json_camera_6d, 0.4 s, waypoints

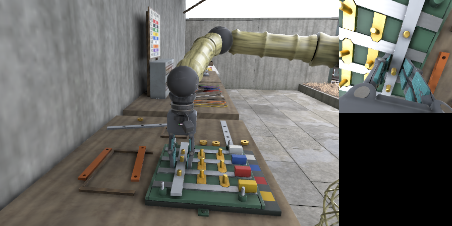R 35 137 744, 0 96 26, -99 -4 12, 36. Base. Camera 373, 1 -97 -26
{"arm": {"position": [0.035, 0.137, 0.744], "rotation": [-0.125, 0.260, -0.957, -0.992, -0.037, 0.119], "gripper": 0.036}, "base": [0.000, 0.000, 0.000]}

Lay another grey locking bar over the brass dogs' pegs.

{"arm": {"position": [0.034, 0.115, 0.742], "rotation": [-0.133, 0.268, -0.954, -0.991, -0.039, 0.127], "gripper": 0.034}, "base": [0.000, 0.000, 0.000]}
